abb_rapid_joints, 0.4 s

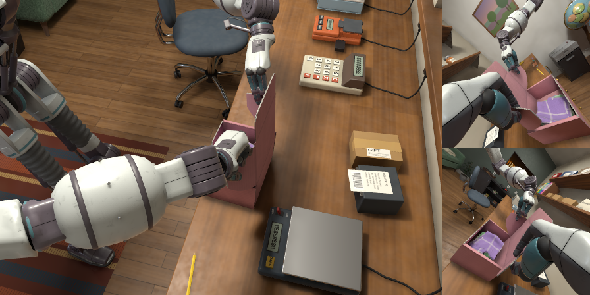R joints 91 59 -77 103 116 -44 -63, 698 -163 970, 21 25 -95, 7 96 27, 4, tips 20 40 151, 25 74 153, 9 55 85. L joints 75 52 -56 110 90 -49 -39, 689 94 979, 24 -22 -94, -17 95 -27, 0, tips 20 -48 152, 25 -67 153, 9 -56 78. Torso joints 478. Base. Camera 835 -764 1743, -19 63 -75, 96 29 0
T_ROB_R: MoveAbsJ [91.2,59.3,-77.2,103.0,115.8,-44.2,-62.7], vmax, fine, tool0;
T_ROB_R: g_MoveTo 3.6;
T_ROB_R: Set_thumb [19.8,40.5,151.5];
T_ROB_R: Set_index [24.6,73.9,153.3];
T_ROB_R: Set_middle [8.5,55.0,85.3];
T_ROB_L: MoveAbsJ [75.1,51.6,-55.9,109.6,89.7,-49.3,-38.9], vmax, fine, tool0;
T_ROB_L: g_MoveTo 0.0;
T_ROB_L: Set_thumb [19.8,-47.6,151.8];
T_ROB_L: Set_index [25.2,-66.7,153.4];
T_ROB_L: Set_middle [8.6,-56.1,78.5];
Set_torso [477.5];
Set_base [0.0,0.0,0.0];

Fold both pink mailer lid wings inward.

T_ROB_R: MoveAbsJ [91.2,59.5,-77.1,102.8,115.8,-44.4,-62.8], vmax, fine, tool0;
T_ROB_R: g_MoveTo 0.0;
T_ROB_R: Set_thumb [22.2,45.4,150.6];
T_ROB_R: Set_index [24.6,68.0,152.3];
T_ROB_R: Set_middle [8.6,55.1,78.7];
T_ROB_L: MoveAbsJ [75.1,51.5,-56.0,109.5,89.7,-49.3,-38.9], vmax, fine, tool0;
T_ROB_L: Set_thumb [20.8,-53.6,149.8];
T_ROB_L: Set_index [26.2,-59.6,151.4];
T_ROB_L: Set_middle [8.6,-56.1,79.0];
Set_base [0.0,0.1,0.0];
